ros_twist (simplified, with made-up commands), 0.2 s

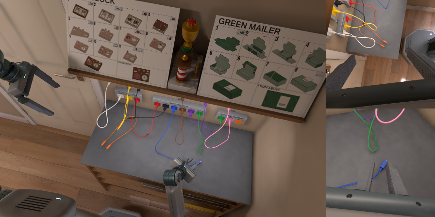R 526 -382 63, 61 -41 -68, -54 -84 2, 28. L 504 271 489, 13 -41 -90, -96 -29 0, 128. Base. Camera 81 -250 1285, 52 8 -85, 21 -98 4

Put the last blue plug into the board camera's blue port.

right_twist: {linear: {x: 0.008, y: -0.005, z: -0.002}, angular: {x: -0.08, y: -0.17, z: -0.68}}
right_gripper: {position: 0.028}
left_twist: {linear: {x: 0.000, y: 0.000, z: 0.000}, angular: {x: 0.00, y: 0.00, z: 0.00}}
left_gripper: {position: 0.128}
cmd_vel: {linear: {x: 0.000, y: 0.000}, angular: {z: 0.00}}
